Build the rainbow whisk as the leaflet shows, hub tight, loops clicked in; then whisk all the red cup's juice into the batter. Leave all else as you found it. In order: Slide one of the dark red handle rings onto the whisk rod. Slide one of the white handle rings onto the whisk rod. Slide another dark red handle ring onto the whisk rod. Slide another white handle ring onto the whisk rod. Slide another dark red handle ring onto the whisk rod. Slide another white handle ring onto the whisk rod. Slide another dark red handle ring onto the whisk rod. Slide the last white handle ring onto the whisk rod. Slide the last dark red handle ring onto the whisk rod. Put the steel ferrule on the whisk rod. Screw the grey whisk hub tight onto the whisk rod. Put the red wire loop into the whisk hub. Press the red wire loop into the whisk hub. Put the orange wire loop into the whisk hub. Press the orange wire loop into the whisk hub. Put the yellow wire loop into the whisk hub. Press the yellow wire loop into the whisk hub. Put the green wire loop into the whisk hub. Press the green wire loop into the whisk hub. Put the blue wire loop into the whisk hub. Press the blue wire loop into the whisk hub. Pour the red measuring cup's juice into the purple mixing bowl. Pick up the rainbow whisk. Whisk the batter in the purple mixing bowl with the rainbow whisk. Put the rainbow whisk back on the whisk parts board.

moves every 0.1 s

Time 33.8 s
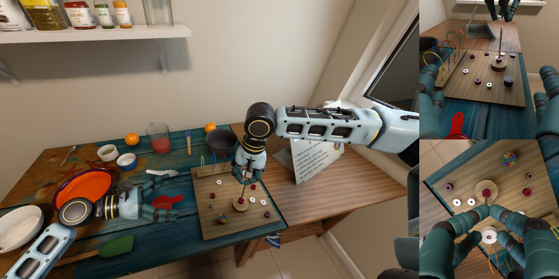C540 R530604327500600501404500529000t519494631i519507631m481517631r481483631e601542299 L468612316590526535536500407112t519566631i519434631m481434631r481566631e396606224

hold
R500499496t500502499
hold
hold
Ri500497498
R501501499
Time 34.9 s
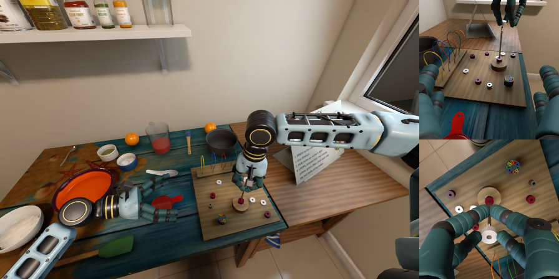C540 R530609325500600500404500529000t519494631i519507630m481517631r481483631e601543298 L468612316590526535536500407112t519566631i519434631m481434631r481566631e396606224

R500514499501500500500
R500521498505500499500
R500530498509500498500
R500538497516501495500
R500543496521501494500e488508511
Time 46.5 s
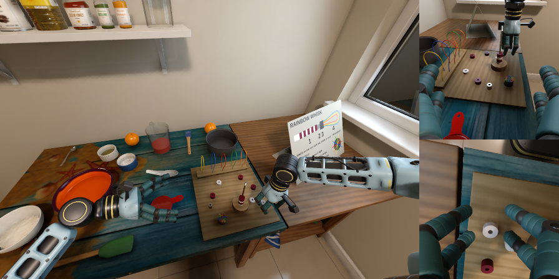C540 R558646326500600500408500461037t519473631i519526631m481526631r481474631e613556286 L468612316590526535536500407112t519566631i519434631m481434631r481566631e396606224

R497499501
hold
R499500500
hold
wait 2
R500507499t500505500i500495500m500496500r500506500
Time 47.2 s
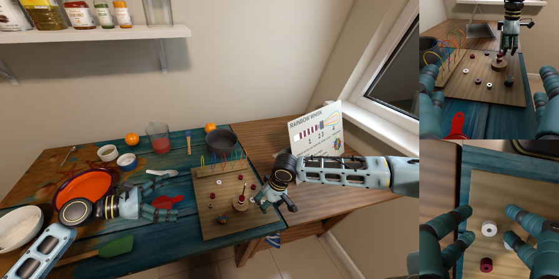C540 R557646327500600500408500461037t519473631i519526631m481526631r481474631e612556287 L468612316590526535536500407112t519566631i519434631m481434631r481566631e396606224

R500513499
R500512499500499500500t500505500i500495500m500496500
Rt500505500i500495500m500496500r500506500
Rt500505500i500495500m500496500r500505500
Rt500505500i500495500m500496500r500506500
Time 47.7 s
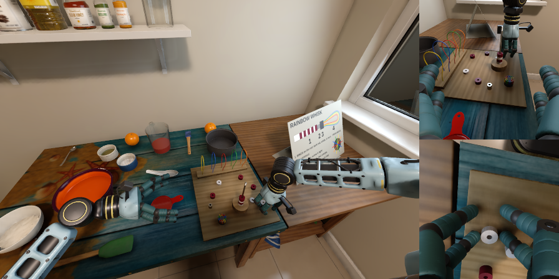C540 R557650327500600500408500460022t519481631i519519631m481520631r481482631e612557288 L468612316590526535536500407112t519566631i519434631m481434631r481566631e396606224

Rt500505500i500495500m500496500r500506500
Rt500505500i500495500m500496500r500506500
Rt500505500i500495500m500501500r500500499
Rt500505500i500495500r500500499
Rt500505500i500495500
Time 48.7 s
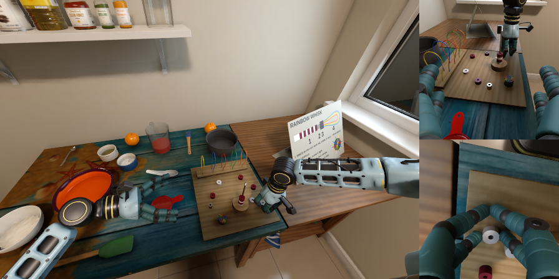C540 R557650327500600500408500460000t519494631i519507632m481520631r481484631e612557288 L468612316590526535536500407112t519566631i519434631m481434631r481566631e396606224

Rt500501498i500496497m500495498r500505498
Ri500497498m500496499
R500497499r500504499
R500488499
R500475499
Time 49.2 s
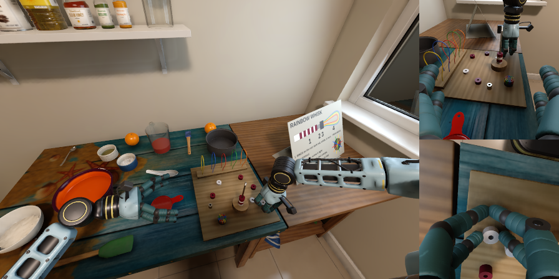C540 R557649327500600500408500460000t519493630i519507630m481520631r481485631e612557288 L468612316590526535536500407112t519566631i519434631m481434631r481566631e396606224

R500458500
R499444499500501500500
R499434499
R496430498
R484434497e498484502
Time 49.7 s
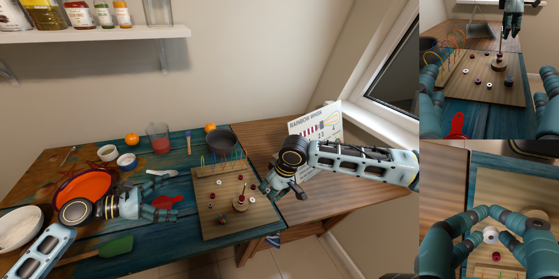C540 R557625327500600501408500461000t519493630i519507630m481520631r481485631e616553281 L468612316590526535536500407112t519566631i519434631m481434631r481566631e396606224

R468441496e489481517
R453454495e477476531
R446467494
R452478494
R463485495
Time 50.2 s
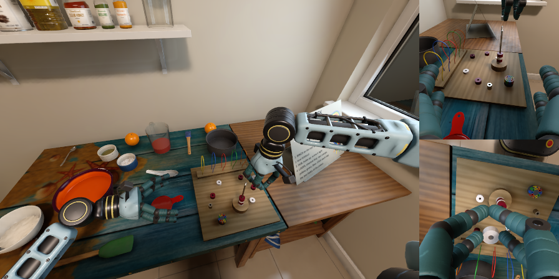C540 R539606325501600500408501461000t519493630i519507630m481520631r481485631e608545292 L468612316590526535536500407112t519566631i519434631m481434631r481566631e396606224

R478491496
hold
hold
hold
hold
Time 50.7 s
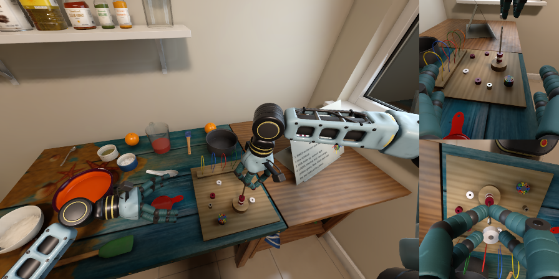C540 R534604325500600500408500461000t519493630i519507630m481520631r481485631e604543296 L468612316590526535536500407112t519566631i519434631m481434631r481566631e396606224

hold
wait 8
R501508500
R501516501
R501519501
R501516499
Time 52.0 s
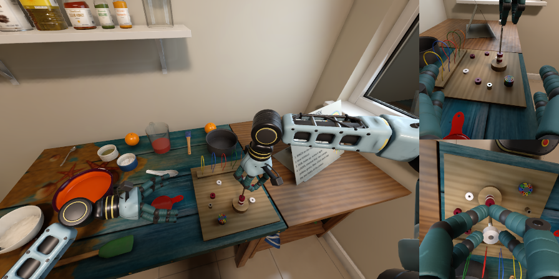C540 R534609325500600500408500461000t519493630i519507630m481520631r481485631e604544296 L468612316590526535536500407112t519566631i519434631m481434631r481566631e396606224

R501514499
R501515498501500501500
R501524499506500503500
R501535498512500505500
R501544497518500508500e514516487
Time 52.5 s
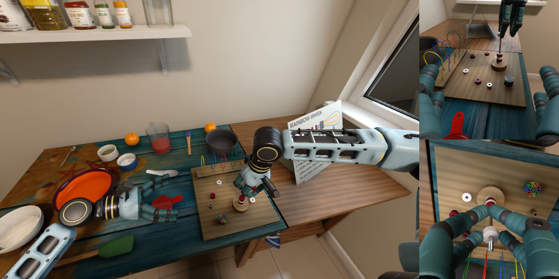C540 R534620325497600509408500461000t519493630i519507630m481520631r481485631e606548295 L468612316590526535536500407112t519566631i519434631m481434631r481566631e396606224

R501546496521499509500
R500540496516499508500
R500532497
R500520498
hold
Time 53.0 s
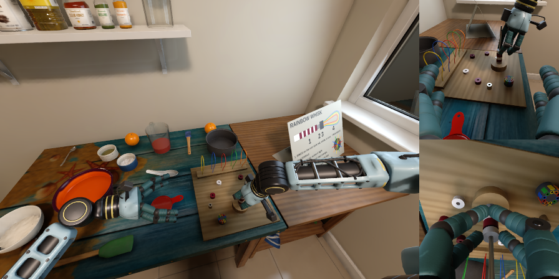C540 R534635325488596525408499460000t519493630i519507630m481520631r481485631e609555292 L468612316590526535536500407112t519566631i519434631m481434631r481566631e396606224

hold
hold
hold
hold
hold
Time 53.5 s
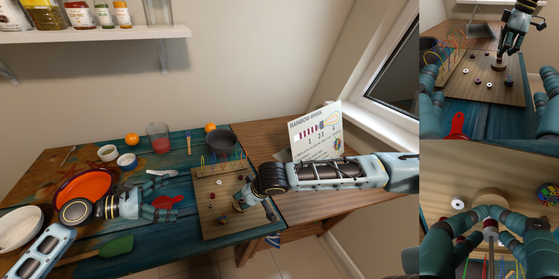C540 R534635325488596525408499460000t519493630i519507630m481520631r481485631e609555292 L468612316590526535536500407112t519566631i519434631m481434631r481566631e396606224

hold
hold
hold
hold
hold
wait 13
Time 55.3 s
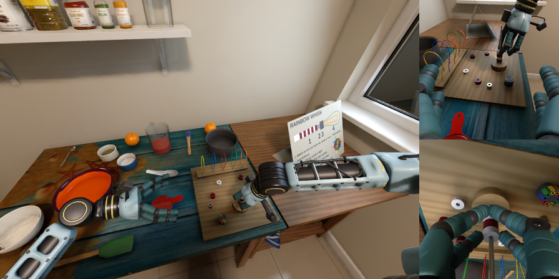C540 R534635325488596525408499460000t519493630i519507630m481520631r481485631e609555292 L468612316590526535536500407112t519566631i519434631m481434631r481566631e396606224

R500488499499502499500
R499475499499503499500t500497500i500502500m500498499r500501499
R499457499498506499500t500488501i500512501m500503500r500494500
R499445500496508498500t500482501i500518501m500506500r500489500
R504439506494510498500t500484500i500517500m500507500r500490500e498479499
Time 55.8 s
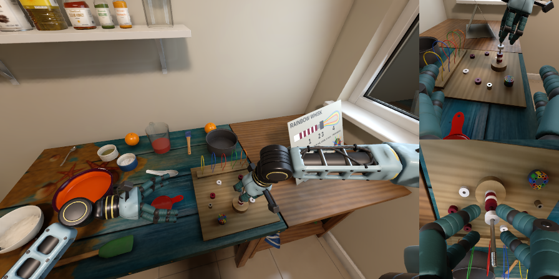C540 R534620325492597523405500468023t519480631i519519631m481523631r481478631e610551291 L468612316590526535536500407112t519566631i519434631m481434631r481566631e396606224

R511441515493513498500t500491500i500511500m500505500e498480499
R523461530492515498500e500486498
R534486542491517498500
R537515545491517498500
R532536539492516498500
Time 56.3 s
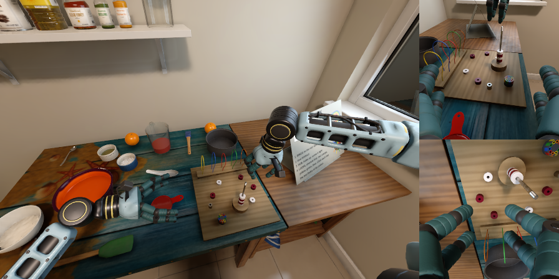C540 R546611340498599511400499491036t519474631i519526631m481527631r481474631e609546290 L468612316590526535536500407112t519566631i519434631m481434631r481566631e396606224

R520554525493514499500
R510564512494512499500
R502567503496511499500e485517517
R499565499496509499500e484516517
R499553499498507500500e485514514
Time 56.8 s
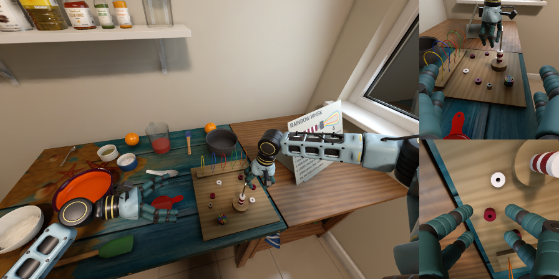C540 R549638345501600501400501508036t519474631i519526631m481527631r481474631e604553297 L468612316590526535536500407112t519566631i519434631m481434631r481566631e396606224

R499540499498505500500
R500523499
hold
hold
hold
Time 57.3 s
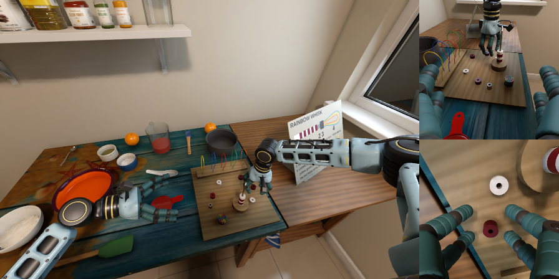C540 R549646345501600500401501512036t519474631i519526631m481527631r481474631e601556300 L468612316590526535536500407112t519566631i519434631m481434631r481566631e396606224

R499507499500501501500t500505500i500495500m500495500r500504500
R498513499
R498512499t500505500i500495500r500504500
R499506499501500500500t500505500i500495500m500495500r500504500
R500501499t500505500i500495500m500495500r500504500
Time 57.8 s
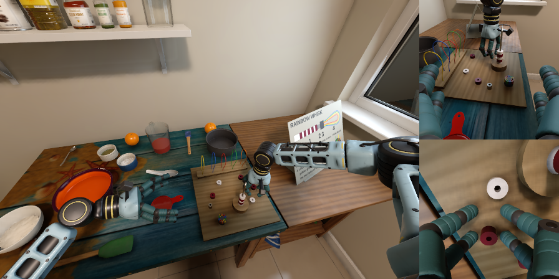C540 R549650345500600500401500512023t519481631i519520631m481521631r481479631e600558301 L468612316590526535536500407112t519566631i519434631m481434631r481566631e396606224

Rt500505500i500495500r500504500
Rt500505500i500495500m500495500r500504500
Rt500505500i500495500m500496500r500504500
Rt500505500i500495500m500500501r500499500
Rt500505500i500495500m500501500r500499500
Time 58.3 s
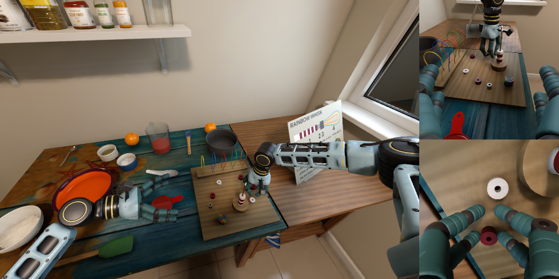C540 R549650345500600500401500512008t519489631i519513631m481518632r481481631e600558301 L468612316590526535536500407112t519566631i519434631m481434631r481566631e396606224

Rt500505500i500495500
Rt500505500i500495500
Rt500505500i500495500
Ri500495500
Rt500502499i500497499m500495499r500504499
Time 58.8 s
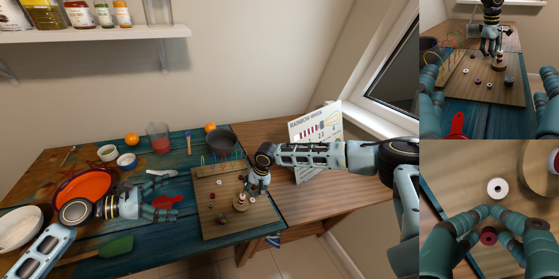C540 R549650345500600500401500512000t519494632i519508632m481518631r481480631e600558301 L468612316590526535536500407112t519566631i519434631m481434631r481566631e396606224

Rt500504498i500494497m500492498r500507498
Rt500502499i500496499m500495500r500505500
Rt500504499i500494498m500496499r500504499
hold
Rt500504498r500504498
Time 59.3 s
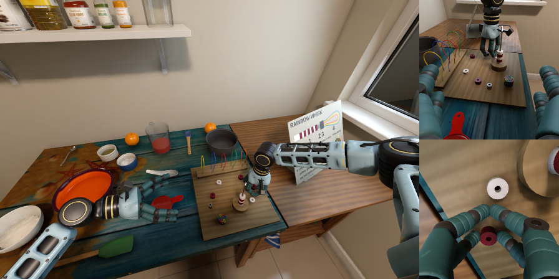C540 R549650345500600500401500512000t519495631i519507632m481516631r481482631e600558301 L468612316590526535536500407112t519566631i519434631m481434631r481566631e396606224

R500498499
R500490499m500496498
R500479499
R500464499t500503498
R500452500t500503499
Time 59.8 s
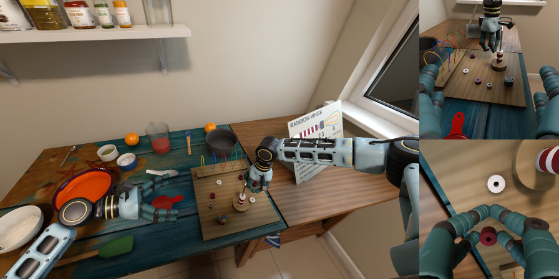C540 R549641345500600501401500512000t519495631i519507631m481516631r481482631e602556299 L468612316590526535536500407112t519566631i519434631m481434631r481566631e396606224

R500443499i500495498e508480492
R499439498499500500500t500503499
R495437494
R490440487
R479450475
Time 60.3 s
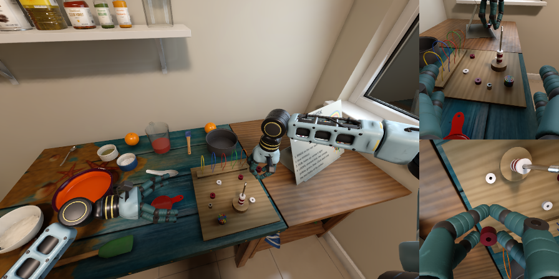C540 R547615342500600500401500512000t519494631i519507631m481516631r481482631e606548295 L468612316590526535536500407112t519566631i519434631m481434631r481566631e396606224

R470462465
R466473459t500502499i500496498
R467479460e490488507
R472485467
R480490475i500496498
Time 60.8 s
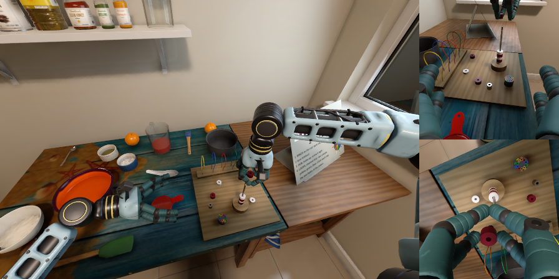C540 R534605328500600501401500512000t519494631i519507631m481516631r481482631e604543296 L468612316590526535536500407112t519566631i519434631m481434631r481566631e396606224

R488495485
R495497493
hold
hold
hold
R499508498
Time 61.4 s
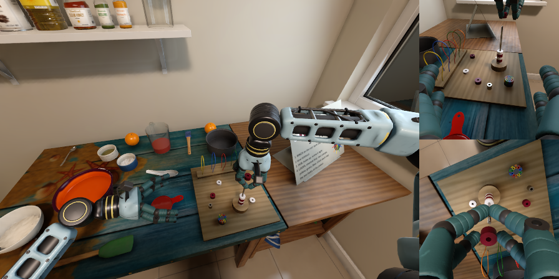C540 R531604325500600500401500512000t519494631i519507631m481516631r481482631e602542297 L468612316590526535536500407112t519566631i519434631m481434631r481566631e396606224

R499515498
R499518498i500497498
R500515499
R500513499
R500514498501500500500
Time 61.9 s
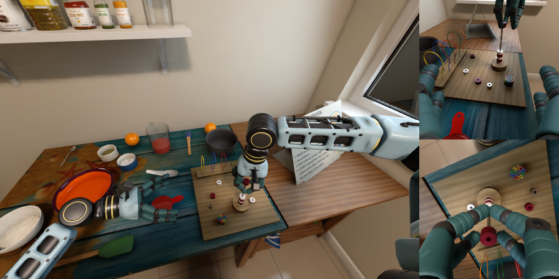C540 R531611324500600500401500512000t519494631i519507631m481516631r481482631e602544298 L468612316590526535536500407112t519566631i519434631m481434631r481566631e396606224

R500521498505500500500t500502499
R500531498510500499500
R500540497517500498500e496509504
R500542497522499497500
R499537496519499498500
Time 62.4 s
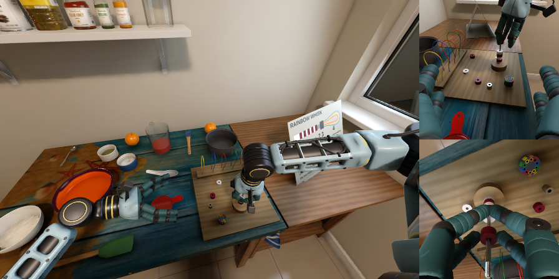C540 R531626324503598520401501512000t519494631i519507631m481516631r481482631e601548299 L468612316590526535536500407112t519566631i519434631m481434631r481566631e396606224

R499530497
R500518498505500500500
hold
R500502499
R500500498
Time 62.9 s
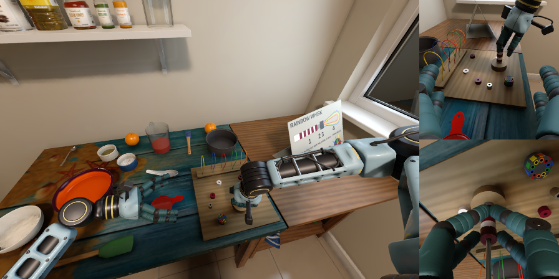C540 R531632324503596527401500512000t519494631i519507631m481516631r481482631e599551301 L468612316590526535536500407112t519566631i519434631m481434631r481566631e396606224

hold
hold
hold
R501492493499493501500t500501499r500504499
R502484487498486500500t500495500i500503500m500499500r500501500
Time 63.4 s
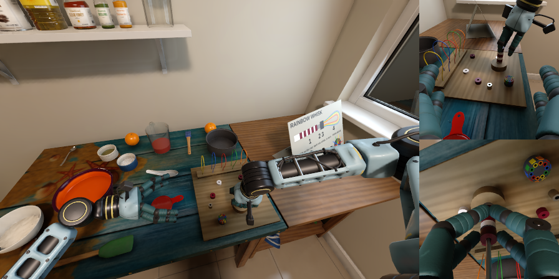C540 R531631323502596526400500508000t519494631i519507631m481516631r481482631e600551300 L468612316590526535536500407112t519566631i519434631m481434631r481566631e396606224

R506477483496475500500t500485501i500514501m500505500r500496500
R510477485494467499500t500479500i500520500m500510500r500492500
R518485496493461499500t500483500i500518500
R525496510493457498500
R530506522493455496500t500497500i500504500e517501480
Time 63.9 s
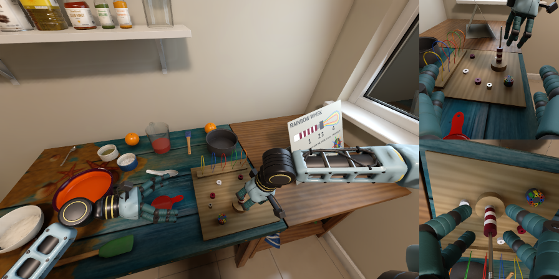C540 R537625321492598515411500455039t519472631i519527631m481526631r481474631e611550290 L468612316590526535536500407112t519566631i519434631m481434631r481566631e396606224

R532511528494454495500e508500490
R530518528494454494500e498500502
R526525526495454493500t500501500
R518534520496455493500e488508517
R511541514498459493500i500499500
